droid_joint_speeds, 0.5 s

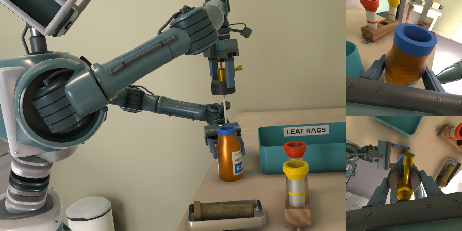R joints 112 7 -93 65 -70 99 -130, 509 -4 1109, 0 0 -100, 15 -99 0, 65. L joints 67 26 -83 63 -34 64 -93, 507 -8 900, -24 -91 -35, -97 25 1, 72. Torso joints 377. Base. Camera 15 -1061 1280, 29 93 -21, 94 -32 -11

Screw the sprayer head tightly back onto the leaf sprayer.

[-0.10, 0.04, -0.04, 0.12, -0.06, -0.11, 0.05, 0.49, 0.00, 0.00, 0.00, 0.00, 0.00, 0.00, 0.00, 0.43, 0.000, 0.000, 0.000, 0.000]
